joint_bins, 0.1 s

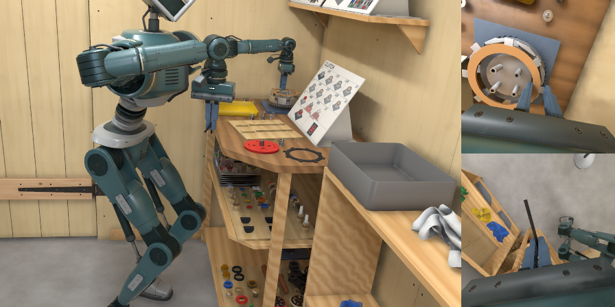R joints 127 74 -111 112 -75 100 -60, 382 -356 1027, 0 0 -100, -99 -13 0, 4. L joints 88 76 -80 44 -99 95 -9, 381 710 936, -2 3 -100, -41 91 4, 23. Torso joints 343. Base. Camera 758 -1472 1388, -25 90 -35, 95 30 7

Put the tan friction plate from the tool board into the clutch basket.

128 128 128 128 128 128 128 1 126 128 127 129 128 127 129 0 128 128 128 128
